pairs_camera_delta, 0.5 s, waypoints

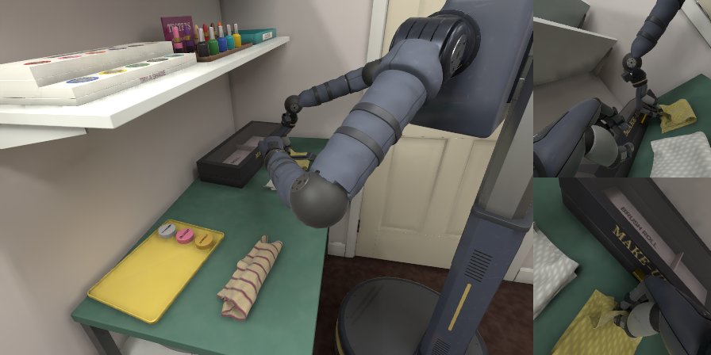R 85 -89 1209, 39 83 39, -89 24 39, 0, tips 14 40 124, 22 49 125, 4 51 125, -12 47 122, -28 49 110. L 30 -70 978, -2 35 94, 11 93 -34, 21, tips 15 -29 124, 21 -64 125, 4 -65 125, -13 -65 122, -28 -66 110. Base. Camera 1021, -6 -86 -50

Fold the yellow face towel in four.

R: position x=-3 y=+1 z=+1 rotation rx=+0.3 ry=-0.8 rz=+1.4 thumb thumb_x=+4 thumb_y=+22 thumb_z=-10 index index_x=-2 index_y=-14 index_z=-6 middle middle_x=+1 middle_y=-5 middle_z=-3 ring ring_x=+0 ring_y=+2 ring_z=+0 little little_x=+0 little_y=+1 little_z=+0 | L: position x=+0 y=+0 z=+0 grip=+1 thumb thumb_x=+0 thumb_y=+1 thumb_z=+0 index index_x=+0 index_y=+0 index_z=+0 middle middle_x=+0 middle_y=-1 middle_z=+0 ring ring_x=+0 ring_y=+1 ring_z=+0 little little_x=+0 little_y=+0 little_z=+0 | base forward=+0 left=+0 turn_left=+0.1
